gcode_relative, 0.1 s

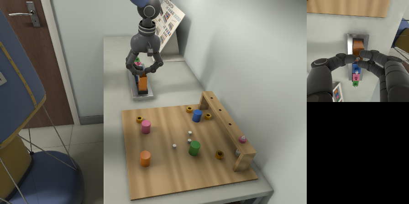R 650 131 114, -7 12 -99, -96 -28 3, 5, tips 0 -17 159, 15 13 160, -15 9 160. Base. Camera 739 -586 531, -4 78 -62, 99 9 5

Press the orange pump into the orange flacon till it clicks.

G91 G1 X0.0 Y0.0 Z0.0 A0.0 B0.0 C0.0 S0.0
